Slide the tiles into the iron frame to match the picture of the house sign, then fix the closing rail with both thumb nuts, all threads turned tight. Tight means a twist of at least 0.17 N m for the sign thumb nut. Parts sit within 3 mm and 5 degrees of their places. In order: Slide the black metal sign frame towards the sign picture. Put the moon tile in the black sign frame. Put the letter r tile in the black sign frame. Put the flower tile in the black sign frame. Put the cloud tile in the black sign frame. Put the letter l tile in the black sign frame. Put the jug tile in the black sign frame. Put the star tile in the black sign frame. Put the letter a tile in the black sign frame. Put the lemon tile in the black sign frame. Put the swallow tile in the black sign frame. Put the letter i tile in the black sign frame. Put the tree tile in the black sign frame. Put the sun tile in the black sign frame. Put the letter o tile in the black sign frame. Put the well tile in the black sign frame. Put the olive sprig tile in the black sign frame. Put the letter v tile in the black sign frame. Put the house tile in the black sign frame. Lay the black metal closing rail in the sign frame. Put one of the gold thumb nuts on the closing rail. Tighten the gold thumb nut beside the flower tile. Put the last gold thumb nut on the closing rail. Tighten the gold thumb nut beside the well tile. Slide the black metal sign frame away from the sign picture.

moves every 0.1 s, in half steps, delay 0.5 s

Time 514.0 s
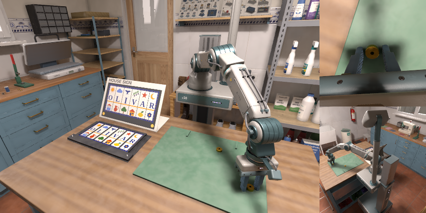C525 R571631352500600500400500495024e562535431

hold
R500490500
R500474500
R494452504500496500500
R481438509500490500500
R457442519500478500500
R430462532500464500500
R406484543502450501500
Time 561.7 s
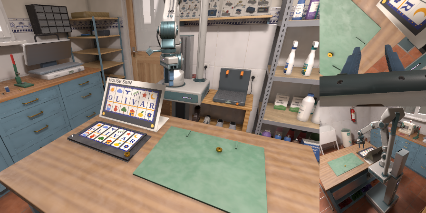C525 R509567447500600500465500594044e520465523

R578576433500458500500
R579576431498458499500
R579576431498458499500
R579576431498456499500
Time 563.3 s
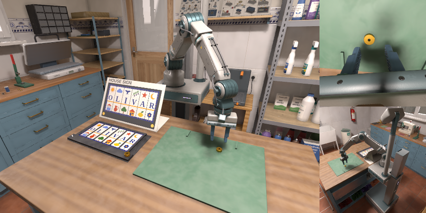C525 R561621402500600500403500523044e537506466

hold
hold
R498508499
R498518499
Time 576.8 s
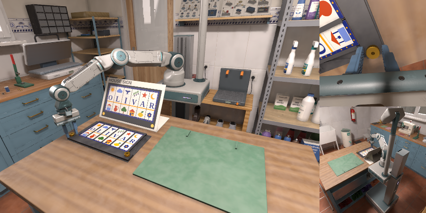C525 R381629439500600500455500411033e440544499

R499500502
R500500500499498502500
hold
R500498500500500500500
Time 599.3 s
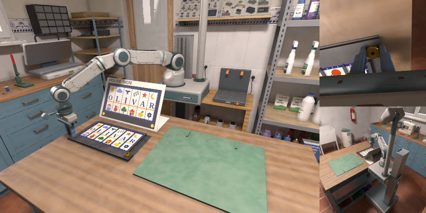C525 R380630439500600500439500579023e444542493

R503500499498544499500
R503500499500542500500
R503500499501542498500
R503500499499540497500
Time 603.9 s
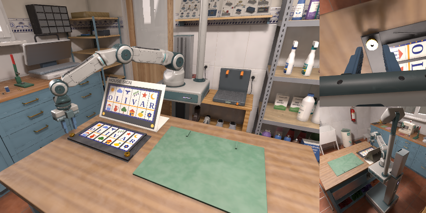C525 R382620440500600500557500582005e449533489

R619500543503406493500
R619500543503404493500e526432541
R616500544503406493500
R614498543503408493500
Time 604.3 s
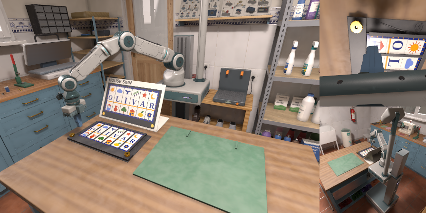C525 R397618446501600502517498599000e455515493

R609500539502414490500
R593504532502428490500
R569512527501444492500
R543532516502464496500
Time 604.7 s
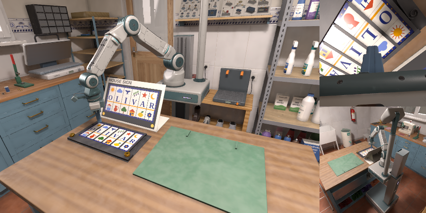C525 R421618455502600505452497588000e461500501

R522548509501480498500
R510552502
R501542503
R500526500
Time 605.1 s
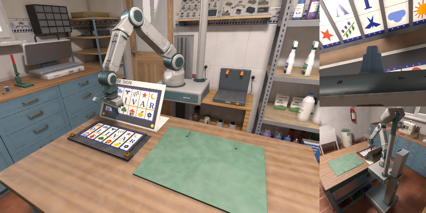C525 R439619462504600508415500553000e465493506

R500514500
hold
R500502500
hold
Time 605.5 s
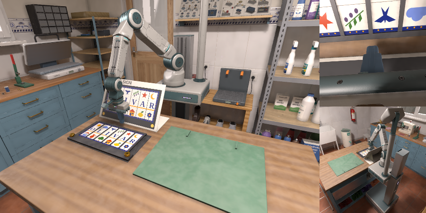C525 R442628463505599509411500545000e463497502

hold
R500502500
R500506500
R500510500
R500510500
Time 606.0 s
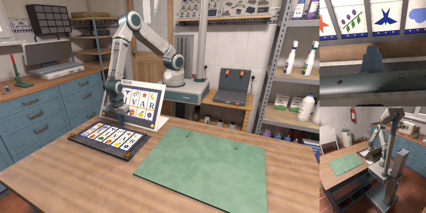C525 R442630463505599509411500545000e462499501

R499510502
R500510500
R500508500
R500504500
hold
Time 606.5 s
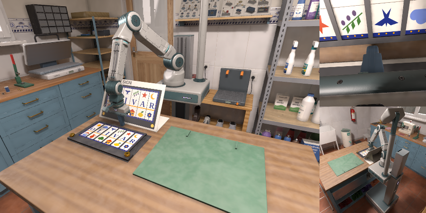C525 R443631463505599509411500545000e461500501

hold
R498500495
R495500491
R494500484
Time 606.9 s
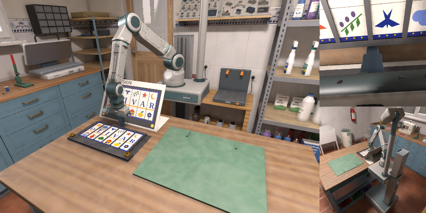C525 R443633463505599509411500545000e461501500

R490500478
R480500464
R474500452
R473500450
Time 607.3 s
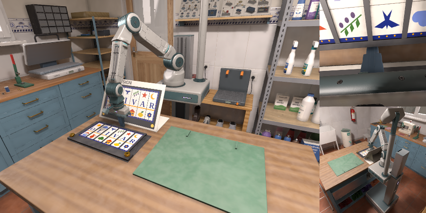C525 R442633463505599509411500545000e461501500

R475500451
R475498451e488524488
R476500449
R475500451
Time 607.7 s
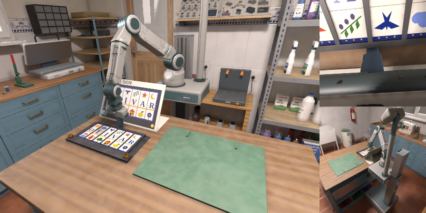C525 R439633457505599510411500545000e460504498

R475500451
R476498449
R475500451
R475500451
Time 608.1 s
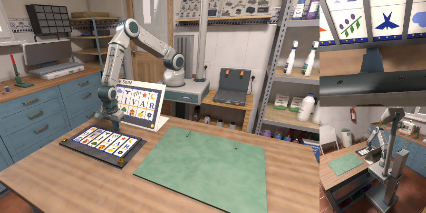C525 R436633450505599510411500545000e458508495

R475500451
R477500451
R481500457
R485500468
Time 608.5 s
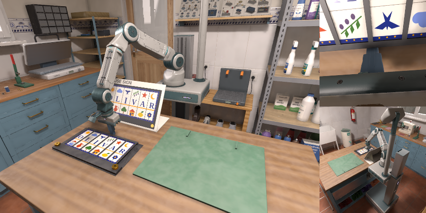C525 R431633441505599510411500545000e457513492

R490498478
R493498486
hold
hold
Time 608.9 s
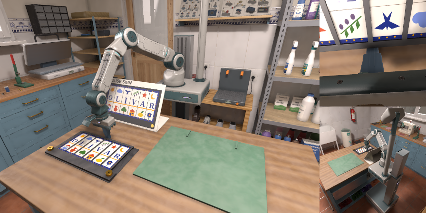C525 R428633435505599510411500545000e456519488

R496500488
hold
R498492490497500501540
R498480495497500501540
R501466498497500503540
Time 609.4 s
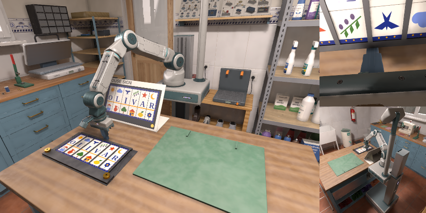C525 R427633433505599511411500545000e456520487

R506454500497500503521
R513438495
R519422480
R535412463
R553410451
R565418447
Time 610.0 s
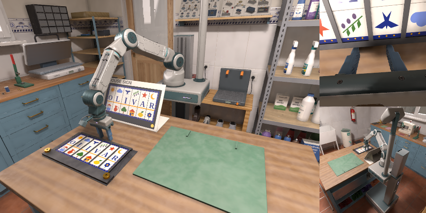C525 R427629433504599510411500545060e458516489

R570428447
R559446457e528482490
R543462470
R521480485501500498500
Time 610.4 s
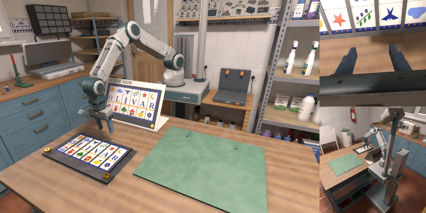C525 R432613428504599509411500545060e464507489

hold
R503498499
hold
hold
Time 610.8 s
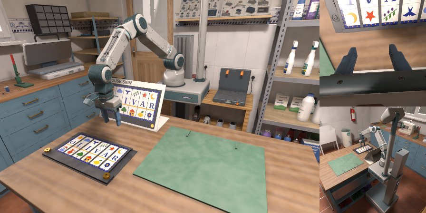C525 R445600419504599509411499545060e471502487

hold
hold
hold
hold
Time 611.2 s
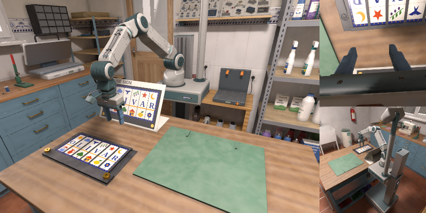C525 R447598417505599509411500545060e471502487

hold
hold
hold
hold
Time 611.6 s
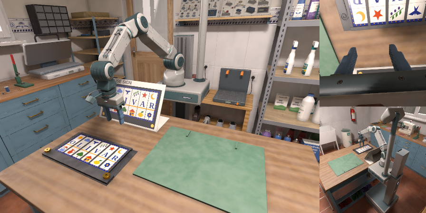C525 R447598417505599509411500545060e471502487

hold
hold
hold
hold
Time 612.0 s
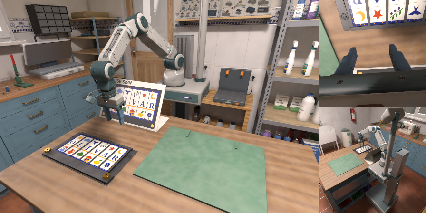C525 R447598417505599509411500545060e471502487

done
